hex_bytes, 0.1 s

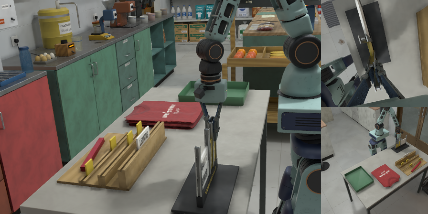R 133 525 1193, 0 100 0, -95 0 30, 5. Base. Camera 1498, -2 33 94, 100 7 0

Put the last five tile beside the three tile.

800800800800800800CE9800800800
